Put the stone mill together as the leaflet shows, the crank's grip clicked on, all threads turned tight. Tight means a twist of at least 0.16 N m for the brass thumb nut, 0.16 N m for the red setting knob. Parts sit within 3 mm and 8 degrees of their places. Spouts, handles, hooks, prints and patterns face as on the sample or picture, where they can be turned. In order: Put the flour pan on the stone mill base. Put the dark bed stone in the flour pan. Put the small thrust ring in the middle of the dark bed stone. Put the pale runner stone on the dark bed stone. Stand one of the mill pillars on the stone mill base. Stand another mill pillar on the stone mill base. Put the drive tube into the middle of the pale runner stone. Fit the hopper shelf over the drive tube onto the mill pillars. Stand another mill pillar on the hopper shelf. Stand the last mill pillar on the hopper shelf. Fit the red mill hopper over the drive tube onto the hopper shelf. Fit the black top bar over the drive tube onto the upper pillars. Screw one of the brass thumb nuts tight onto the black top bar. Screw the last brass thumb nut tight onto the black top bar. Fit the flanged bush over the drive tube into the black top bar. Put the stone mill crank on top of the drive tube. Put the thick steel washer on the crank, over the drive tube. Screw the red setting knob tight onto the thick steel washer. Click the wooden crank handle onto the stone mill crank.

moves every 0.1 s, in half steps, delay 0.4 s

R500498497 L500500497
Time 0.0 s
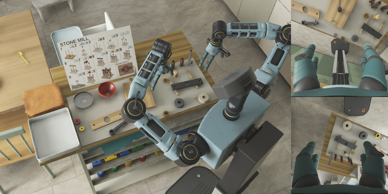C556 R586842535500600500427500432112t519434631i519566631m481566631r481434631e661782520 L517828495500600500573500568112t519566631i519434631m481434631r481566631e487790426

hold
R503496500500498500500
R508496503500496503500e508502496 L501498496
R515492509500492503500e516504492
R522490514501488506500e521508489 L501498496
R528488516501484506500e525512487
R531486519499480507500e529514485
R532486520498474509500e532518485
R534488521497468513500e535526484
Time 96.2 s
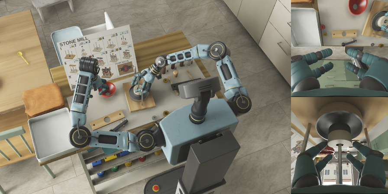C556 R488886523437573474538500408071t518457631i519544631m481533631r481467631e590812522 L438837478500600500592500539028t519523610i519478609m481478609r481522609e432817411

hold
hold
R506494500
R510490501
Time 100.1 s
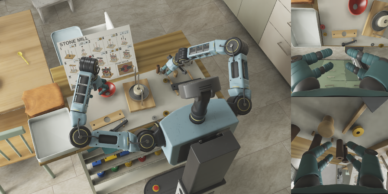C556 R532897563465589528438500422035t518474631i519525631m481526631r481475631e609805522 L439837478500600500592500539028t519523610i519478609m481478609r481522609e432816410

Rt500513500i500488500m500488500r500513500
Rt500512500i500487500m500488500
Rt500503499i500496499m500496499r500504499
Rt500505498i500492497m500492497r500508497
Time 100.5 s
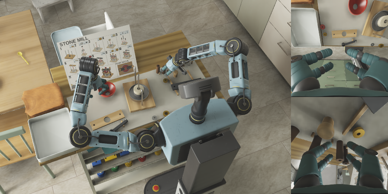C556 R532898563465589528438500421035t518474631i519525631m481526631r481475631e610805522 L439837478500600500592500539028t519523610i519478609m481478609r481522609e432817410

Rt500507497i500489495m500487495r500513494
Rm500486495r500514494
Rm500487495r500513495
hold
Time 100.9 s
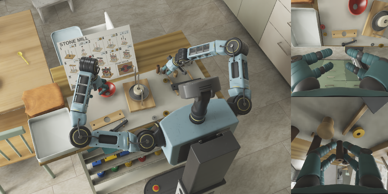C556 R532898563465589528438500421012t518486631i519515631m481517632r481484632e610805522 L439837478500600500592500539028t519523610i519478609m481478609r481522609e432817410

Rt500501499
hold
hold
Rt500496502i500506503m500496499r500504499
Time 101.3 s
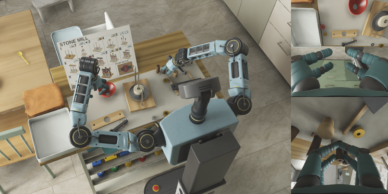C556 R532898563465589528438500421000t519492629i519506627m481516631r481485631e610805522 L439837478500600500592500539028t519523610i519478609m481478609r481522609e432817410

hold
Rt500498501i500504501m500494498r500506498
Rt500503499i500496498m500488496r500512496
Rt500504498i500493497m500487495r500513495
Rr500513495
Ri500497499
hold
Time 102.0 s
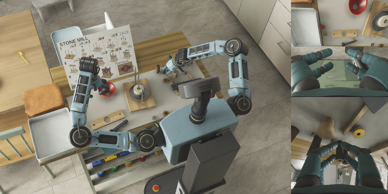C556 R532898563465589528438500421005t518489630i519510629m481517631r481484631e609805522 L439837478500600500592500539028t519523610i519478609m481478609r481522609e432817410

Rt500496502i500506503m500496499r500504499
Ri500506503
Rt500498501i500504501m500494498r500507498
Rt500503499i500496498m500489496r500512496
Rt500505498i500493497m500487495r500514495
Rt500504498i500494497
